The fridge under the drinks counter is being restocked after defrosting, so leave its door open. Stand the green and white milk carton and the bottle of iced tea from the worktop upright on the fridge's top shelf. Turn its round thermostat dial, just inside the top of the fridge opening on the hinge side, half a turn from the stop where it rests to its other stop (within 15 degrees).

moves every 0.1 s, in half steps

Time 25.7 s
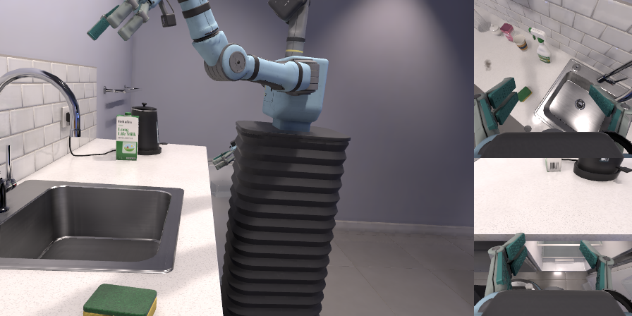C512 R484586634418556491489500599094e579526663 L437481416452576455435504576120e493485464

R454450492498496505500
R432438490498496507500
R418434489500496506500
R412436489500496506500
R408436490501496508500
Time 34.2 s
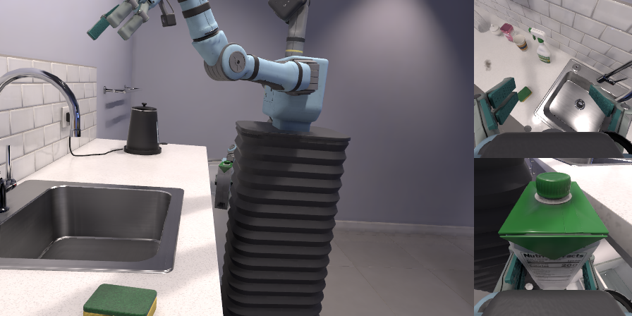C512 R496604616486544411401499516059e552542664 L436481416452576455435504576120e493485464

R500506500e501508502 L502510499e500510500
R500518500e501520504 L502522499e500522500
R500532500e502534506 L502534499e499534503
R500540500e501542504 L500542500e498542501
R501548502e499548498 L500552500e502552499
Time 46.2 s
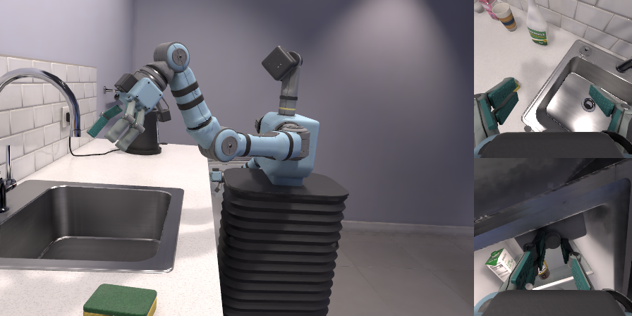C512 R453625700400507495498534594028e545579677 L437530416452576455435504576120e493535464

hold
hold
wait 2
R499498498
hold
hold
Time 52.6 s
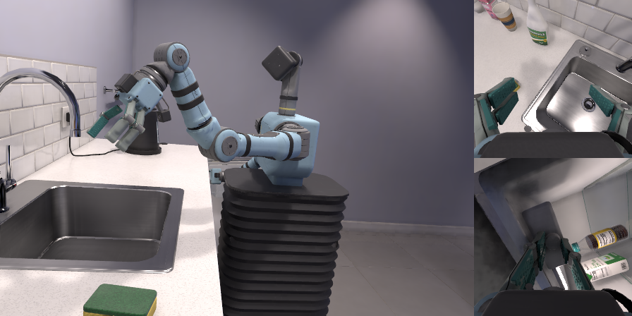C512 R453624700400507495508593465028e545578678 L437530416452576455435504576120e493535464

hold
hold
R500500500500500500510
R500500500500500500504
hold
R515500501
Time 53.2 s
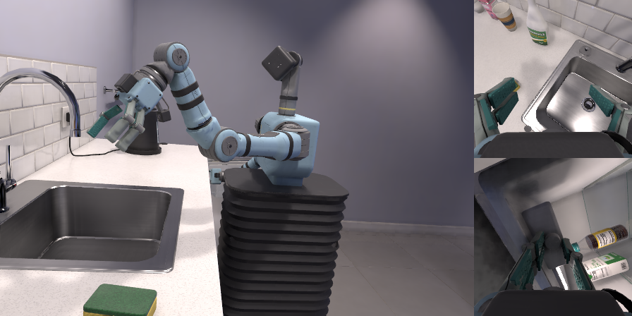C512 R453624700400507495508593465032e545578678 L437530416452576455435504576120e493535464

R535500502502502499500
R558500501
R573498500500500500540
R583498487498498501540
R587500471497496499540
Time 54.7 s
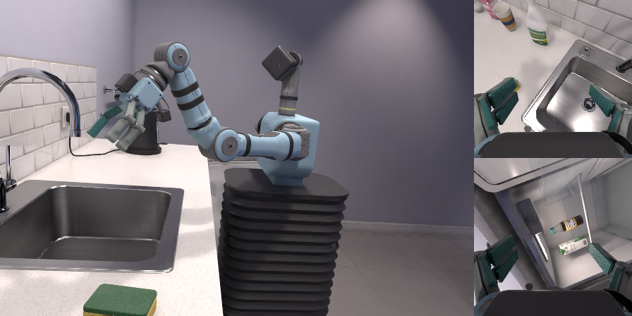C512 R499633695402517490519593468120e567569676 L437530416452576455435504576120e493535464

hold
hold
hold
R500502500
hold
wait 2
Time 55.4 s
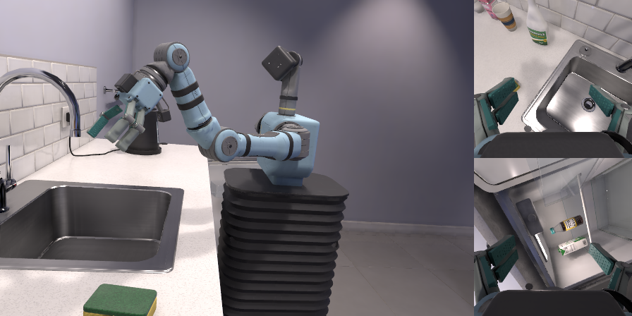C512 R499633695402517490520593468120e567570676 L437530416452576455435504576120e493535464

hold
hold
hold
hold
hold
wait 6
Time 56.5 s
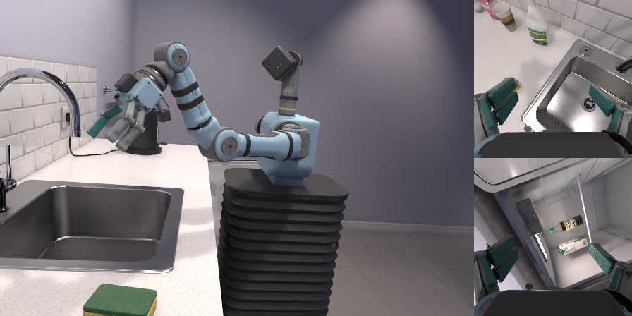C512 R499633695402517490520593468120e567570676 L437530416452576455435504576120e493535464

hold
hold
hold
hold
hold
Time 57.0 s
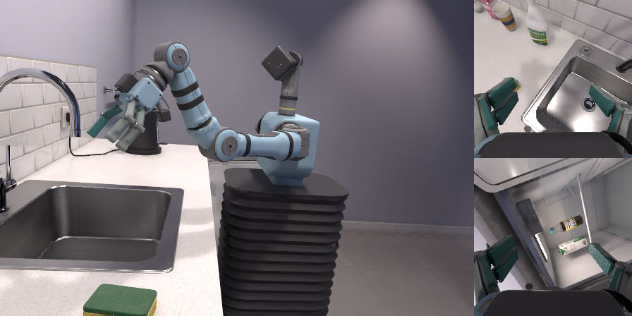C512 R499633695402517490520593468120e567570676 L437530416452576455435504576120e493535464

done
